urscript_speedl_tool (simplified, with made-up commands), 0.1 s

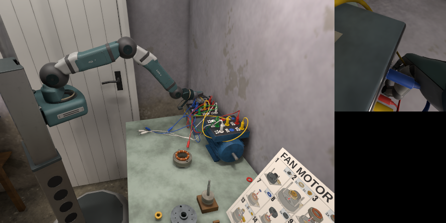R 246 542 1052, 84 43 -33, 39 -4 92, 11, tips 17 29 106, 18 64 108, 6 44 73. Base. Camera 657, -2 49 87, 100 3 0

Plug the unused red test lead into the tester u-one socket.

speedl(in_tool([-0.066, 0.003, -0.036, 0.03, 0.31, 0.16]), a=5)
rq_move(225)
set_thumb([0.000, 0.000, 0.000])
set_index([0.000, 0.000, 0.000])
set_middle([0.000, 0.000, 0.000])
set_base([0.000, 0.000, 0.00])
